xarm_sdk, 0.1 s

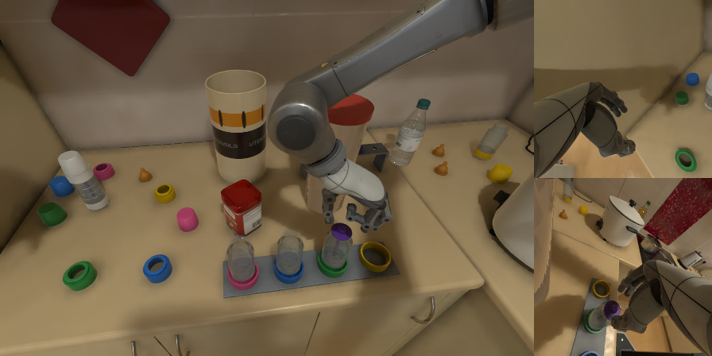R 419 -201 166, 0 0 -100, -34 -94 0, 47, tips 13 19 134, 26 82 136, 7 82 135, -11 44 67. L 432 426 282, 0 0 -100, -26 -97 0, 56, tips 13 -15 134, 25 -86 136, 7 -87 135, -11 -44 71. Base. Head -8 42. Camera 138 -9 546, 73 -10 -67, -14 -99 0
right.set_servo_cartesian([419.3, -201.0, 165.6, -180.0, -0.1, -19.7])
right.set_gripper_position(387)
right.move_thumb(13.3, 18.6, 134.4)
right.move_index(25.7, 81.8, 135.5)
right.move_middle(7.1, 82.4, 135.5)
right.move_ring(-10.6, 44.1, 67.0)
left.set_servo_cartesian([431.7, 425.8, 282.1, 180.0, -0.1, -15.1])
left.set_gripper_position(457)
left.move_thumb(12.7, -14.8, 134.2)
left.move_index(25.4, -86.5, 135.5)
left.move_middle(7.2, -86.9, 135.4)
left.move_ring(-11.1, -43.7, 70.9)
base.move(0.0, 0.0, 0.0)
head.move(-7.9, 42.0)

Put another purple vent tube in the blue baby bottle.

right.set_servo_cartesian([417.7, -230.7, 184.6, -180.0, -0.1, -19.7])
right.set_gripper_position(388)
right.move_thumb(13.6, 19.3, 134.4)
right.move_index(25.2, 82.0, 135.5)
right.move_middle(7.1, 82.6, 135.5)
right.move_ring(-10.6, 43.4, 70.5)
left.set_servo_cartesian([431.5, 425.4, 282.1, 180.1, -0.1, -15.1])
left.move_thumb(13.0, -14.8, 134.2)
left.move_index(25.7, -85.8, 135.6)
base.move(0.1, 0.1, 0.0)
head.move(-7.7, 41.9)
